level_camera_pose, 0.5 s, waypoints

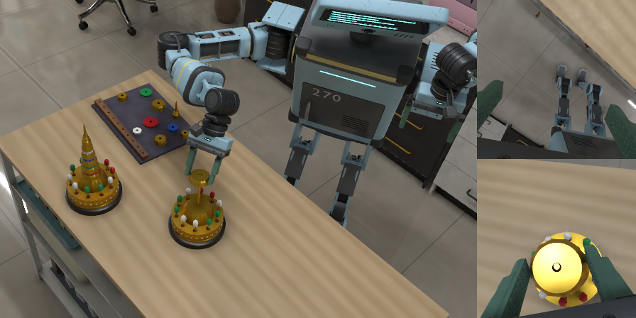R -4 1129 1012, -22 84 -50, -91 0 41, 59. L 560 928 1033, 0 100 0, -94 0 34, 110. Base. Camera 1356, 6 72 69, 100 -9 0
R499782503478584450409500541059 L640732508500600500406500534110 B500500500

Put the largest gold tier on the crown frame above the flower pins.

R499801503480587455409500541049
